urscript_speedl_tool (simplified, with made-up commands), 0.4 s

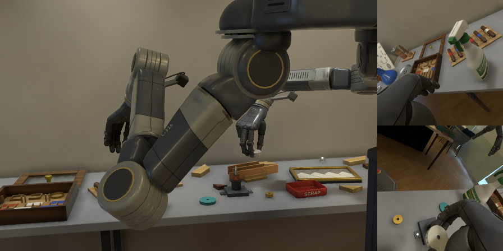R 196 357 1355, 0 100 1, -66 0 -75, 37, tips 15 20 124, 23 72 125, 7 72 125, -10 42 56, -22 41 51. L -138 262 1019, 0 100 0, 60 0 -80, 96, tips 15 12 123, 21 -106 124, 4 -106 125, -13 -107 122, -28 -104 102. Base. Camera 487, -1 20 98, 100 3 0

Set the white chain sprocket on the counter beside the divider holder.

right: speedl(in_tool([0.035, -0.089, 0.163, -0.01, -0.01, 0.11]), a=5)
right: rq_move(197)
right: set_thumb([0.000, 0.000, 0.000])
right: set_index([0.000, 0.000, 0.000])
right: set_middle([0.000, 0.000, 0.000])
right: set_ring([0.001, 0.004, -0.001])
right: set_little([-0.001, 0.002, -0.002])
left: speedl(in_tool([0.000, 0.000, 0.000, 0.00, 0.00, 0.00]), a=5)
left: rq_move(0)
left: set_thumb([0.000, 0.000, 0.000])
left: set_index([0.000, 0.000, 0.000])
left: set_middle([0.000, 0.000, 0.000])
left: set_ring([0.000, 0.000, 0.000])
left: set_little([0.000, 0.000, 0.000])
set_base([0.000, 0.000, 0.000])
